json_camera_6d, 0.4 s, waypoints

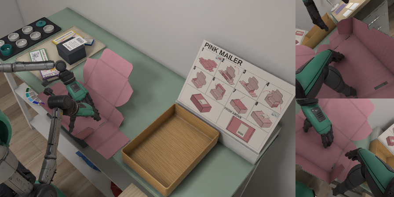R -274 102 1289, -10 74 67, 67 -45 60, 96, tips 15 -12 123, 21 106 124, 4 106 125, -12 107 122, -28 104 102. L -326 45 1470, 2 67 74, -70 -52 49, 96, tips 15 10 123, 21 -106 124, 4 -106 125, -13 -107 122, -28 -104 102. Base. Camera 1947, 0 -66 -75
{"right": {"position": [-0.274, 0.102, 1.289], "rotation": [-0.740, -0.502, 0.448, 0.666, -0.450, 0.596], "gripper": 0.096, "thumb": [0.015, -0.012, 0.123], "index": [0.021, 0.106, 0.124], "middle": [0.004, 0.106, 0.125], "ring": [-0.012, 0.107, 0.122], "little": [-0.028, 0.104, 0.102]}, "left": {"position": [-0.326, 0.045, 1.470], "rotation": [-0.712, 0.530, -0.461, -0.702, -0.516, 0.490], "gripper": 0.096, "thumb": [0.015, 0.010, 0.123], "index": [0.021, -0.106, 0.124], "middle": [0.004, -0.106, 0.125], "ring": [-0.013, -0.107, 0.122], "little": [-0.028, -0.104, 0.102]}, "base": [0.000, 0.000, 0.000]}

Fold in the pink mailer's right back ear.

{"right": {"position": [-0.175, 0.102, 1.274], "rotation": [-0.782, -0.459, 0.422, 0.593, -0.340, 0.730], "gripper": 0.096, "thumb": [0.015, -0.013, 0.122], "index": [0.021, 0.106, 0.125], "middle": [0.004, 0.106, 0.125], "ring": [-0.012, 0.107, 0.122], "little": [-0.028, 0.104, 0.102]}, "left": {"position": [-0.331, 0.051, 1.478], "rotation": [-0.711, 0.522, -0.471, -0.703, -0.536, 0.468], "gripper": 0.086, "thumb": [0.016, 0.007, 0.123], "index": [0.021, -0.106, 0.124], "middle": [0.006, -0.094, 0.127], "ring": [-0.013, -0.107, 0.122], "little": [-0.028, -0.104, 0.102]}, "base": [0.000, 0.000, 0.000]}
